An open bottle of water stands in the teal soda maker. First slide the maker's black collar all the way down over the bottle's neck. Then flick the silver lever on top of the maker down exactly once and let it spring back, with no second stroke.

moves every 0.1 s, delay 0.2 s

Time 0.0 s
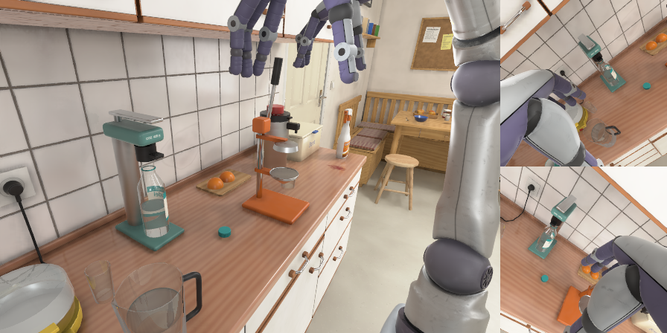C523 R539504393500600500419499558106t516488636i528615637m505616638r482616634 L514504334500600500581500442105t517512636i528385637m505384638r482384634

hold
Rt508504502i500504499m500501500
Rt541529501i502517492m500512499r500505499
Rt563562485i503527485m500527494r498516494
Rt554589463i504537472m500542482r497530486
Rt511595449i503526478m500539477r497529483
Rt484567460i502513487m500523484r497527479
Rt477533481i500504496m500509491r499511490
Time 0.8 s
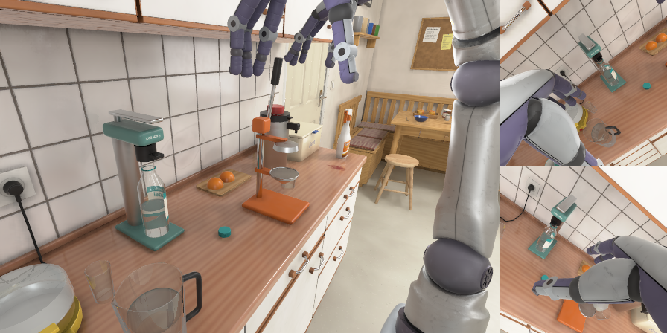C523 R539504393500600500419500558072t587562613i532650616m506652627r480639625 L514504334500600500581500442105t517512636i528385637m505384638r482384634

Rt488509497i500501498m500500499
Rt494497507i499493507m500471520r501487511
Rt491488514i498482516m500410524r506440526
Rt482482517i497479518m500375484r510389500
Rt474482513i497476516m500397449r509391464
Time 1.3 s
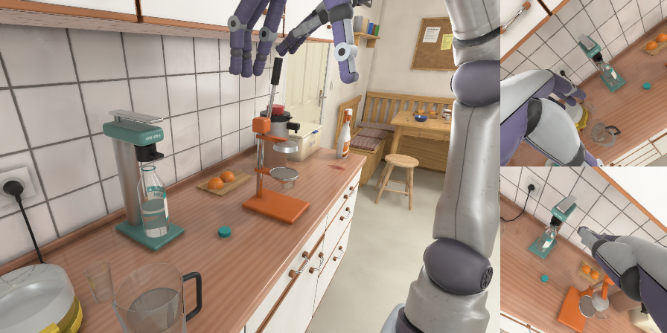C523 R539504393500600500419500558026t564609588i533653612m506649629r479648618 L514504334500600500581500442105t517512636i528385637m506384638r482384634

Rt480487506r505432443
Rt489493503i499490505r501478465
Rt498497500m500498490
Rt500497501r500499492
R494505500t500498500
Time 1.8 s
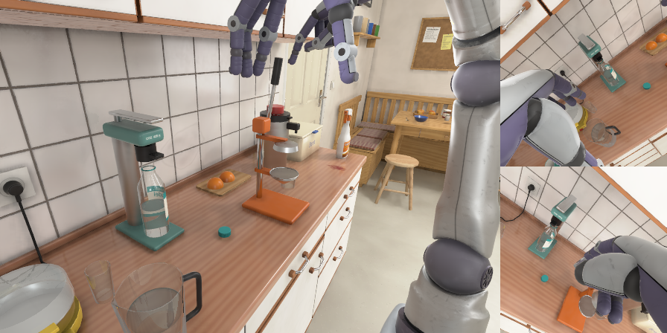C523 R539504393500600500419500558000t536588604i530625632m506528587r489526584 L514504334500600500581500442105t517512636i528385637m505384638r482384634

R485514500501500501500
R474523500502500502500
R467529500502500503500
R463532500502499503500
R463532500502499504500
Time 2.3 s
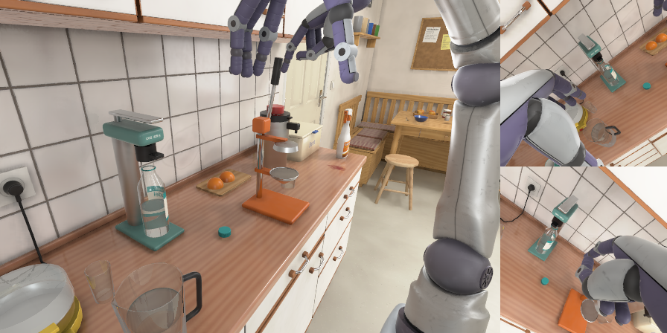C523 R533510393499600502419498558000t536586604i529625632m506528584r489525577 L514504334500600500581500442105t517512636i528385637m505384638r482384634

R461533501502500504500
R461532502502500504500
R460532503503499504500
R461531504503499504500
R460531505502500504500
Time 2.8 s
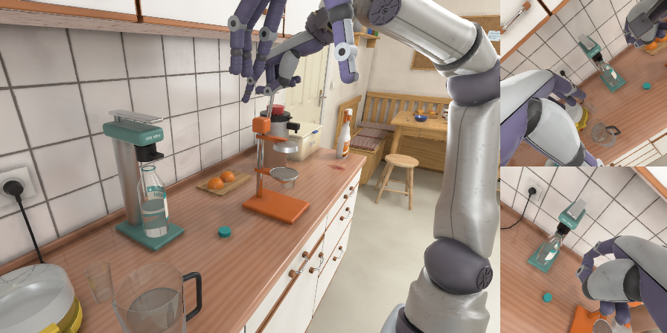C523 R510530394493600505418491557000t536586604i529625632m506528584r489525577 L514504334500600500581500442105t517512636i528385637m505384638r482384634

R460531506502500504500
R460530507503499505500
R460529508503499505500
R459529510503500505500
R459528511503500504500
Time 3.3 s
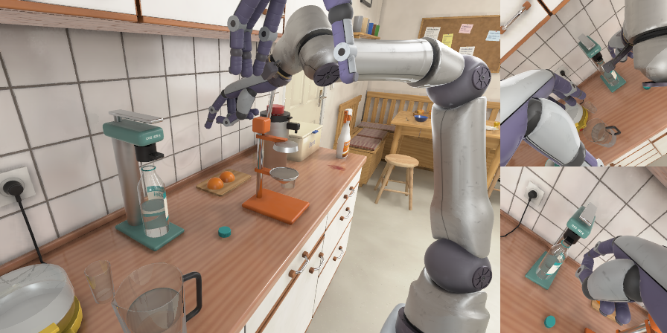C523 R489547397486599509419483556000t536586604i529625632m505528584r489525577 L514504334500600500581500442105t517512636i528385637m505384638r482384634

R461526512503499504500
R463525512503499505500
R470519511503500505500
R476514509502500503500
R485508506501500502500
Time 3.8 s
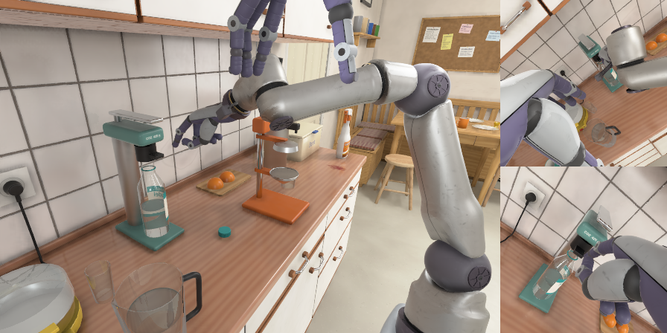C523 R468561403479597514420475554000t536586604i529625632m505528584r489525577 L514504334500600500581500442105t517512636i528385637m506384638r482384634

hold
R499500501
hold
hold
R498502504
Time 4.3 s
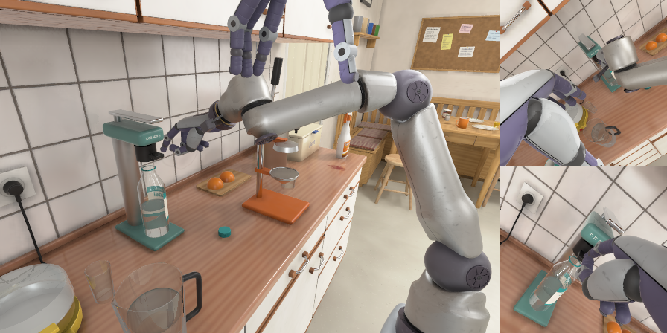C523 R463565405477596515420473554000t536586604i529625632m506528584r489525577 L514504334500600500581500442105t517512636i528385637m506384638r482384634

R495505511
R490507514
R486506513
R488506510
R492508505
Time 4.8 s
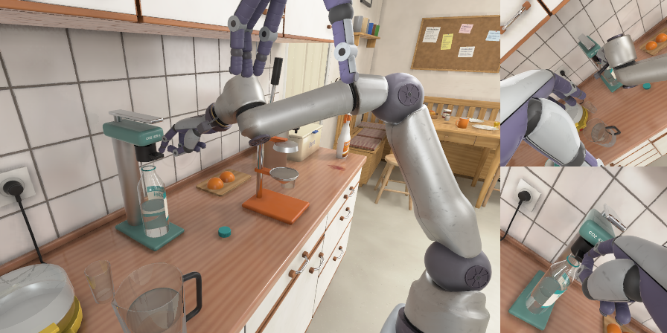C523 R458567410477596515420473554000t536586604i529625632m506528584r489525577 L514504334500600500581500442105t517512636i528385637m505384638r482384634

R496513502
R499519500
R500526500500500499500
R499534501i500497502
R499538501
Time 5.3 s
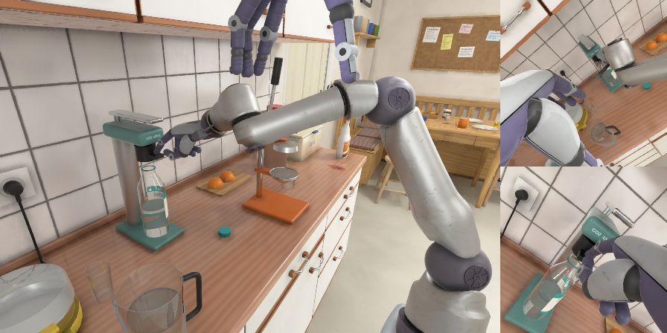C523 R456572411474595516421469553000t536586604i530630629m506528584r489525577 L514504334500600500581500442105t517512636i528385637m505384638r482384634

R500538501i499493504
R500536501i499490505
R499532501498500495500i499488506
R499526501i499486507
Ri498485507
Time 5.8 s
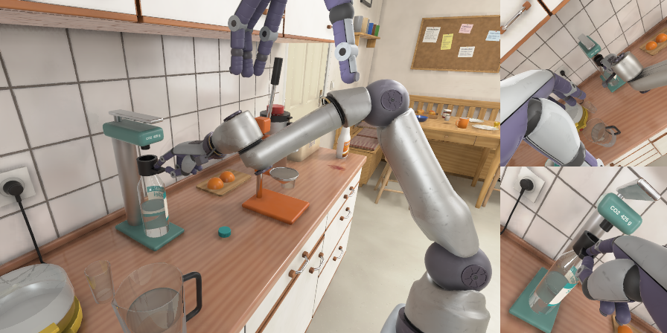C523 R456583411473595517421468553000t536586604i531634627m505528584r489525577 L514504333500600500581500442105t517512636i528385637m505384638r482384634

Ri498483508
Ri498482508
Ri498481509
R501506500i498480509
R502490500i498478509
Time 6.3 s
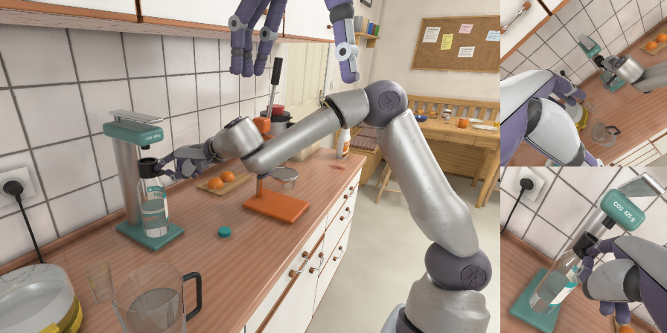C523 R456585411471594518422466553000t536586604i530634628m505528584r489525577 L514504333500600500581500442105t517512636i528385637m506384638r482384634

R507478496498500494500i498476509
R514470491499500498500i498480507
R517462488501500500500i500496501
R518457488502500501500i501509497
R513453491502500502500i502515495
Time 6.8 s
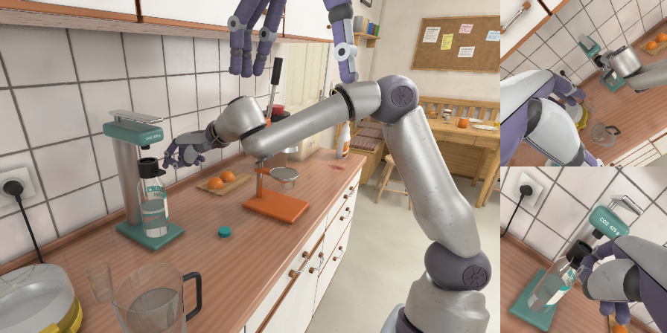C523 R460573409474595516421469553000t536586604i528608638m506528584r489525577 L514504334500600500581500442105t517512636i528385637m505384638r482384634

R508451496501500502500i501512496
R500455500501500502500
R495461503502500503500
R487473508
R480484514
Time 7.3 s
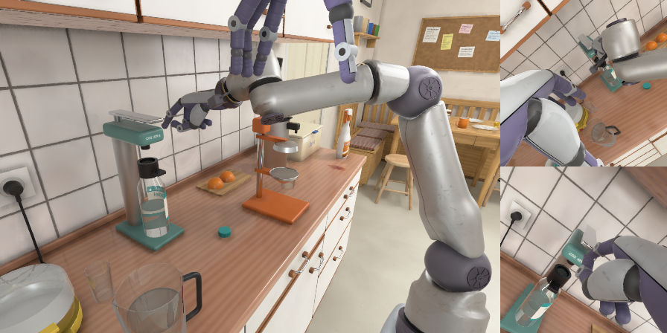C523 R464548407470593519422464552000t536586604i529623633m506528584r489525577 L514504334500600500581500442105t517512636i528385637m506384638r482384634

R480498514
R488508509
R494518505
R497528502
R499532501
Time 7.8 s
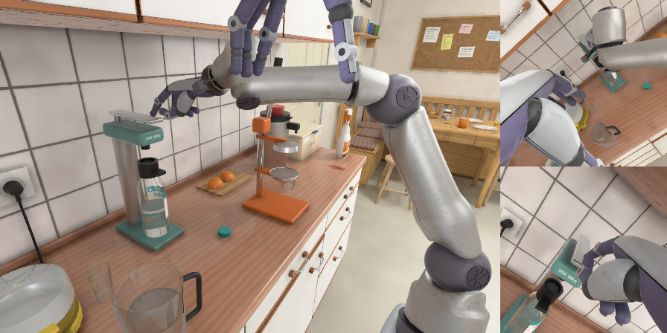C523 R455546412469593520423463551000t536586604i529625633m506528584r489525577 L514504334500600500581500442105t517512636i528385637m506384638r482384634

R499532500
R500514500
R499492501i499494503
R502473499i499488505
R509465494i499491504
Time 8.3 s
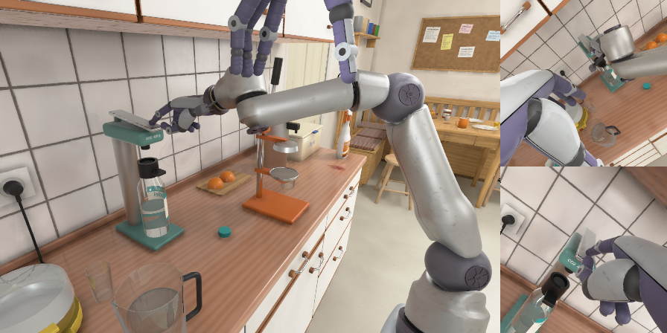C523 R455553412466592522424460551000t536586604i530632629m505528584r489525577 L514504334500600500581500442105t517512636i528385637m506384638r482384634

R520467486i499491504
R531473479i500499501
R537481475i500502499
R540487472
R536492476i500502499
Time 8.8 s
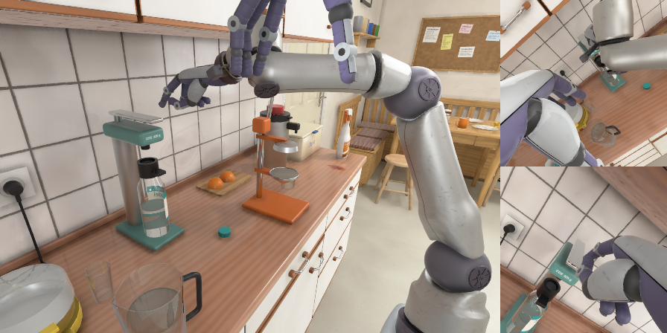C523 R468535404468593521423462551000t536586604i529622634m506528584r489525577 L514504334500600500581500442105t517512636i528385637m505384638r482384634

R530495481
R518499488
hold
hold
hold
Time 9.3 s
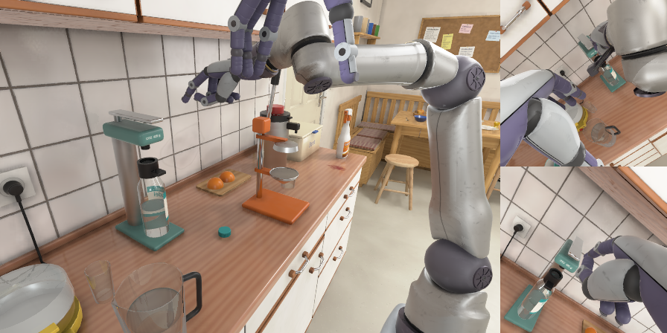C523 R481533395469593521423462551000t536586604i529624633m506528584r489525577 L514504334500600500581500442105t517512636i528385637m506384638r482384634

R500500500
hold
hold
hold
hold
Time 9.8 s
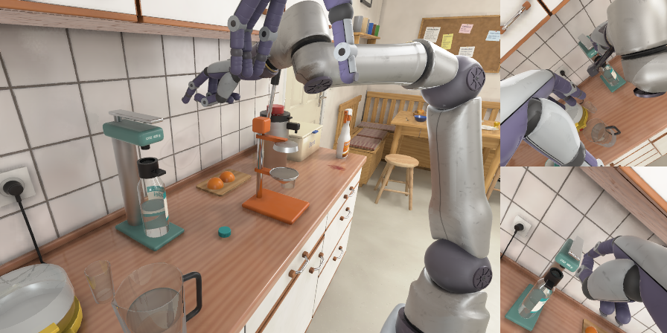C523 R481533395469593521423463551000t536586604i529624632m505528584r489525577 L514504334500600500581500442105t517512636i528385637m505384638r482384634

hold
hold
hold
hold
hold
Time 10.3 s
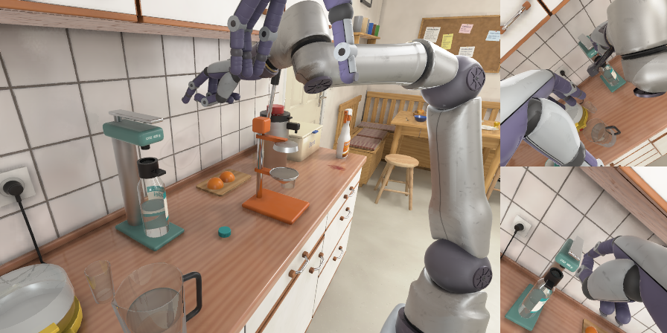C523 R481533395469593521423463551000t536586604i529624632m506528584r489525577 L514504334500600500581500442105t517512636i528385637m505384638r482384634

done
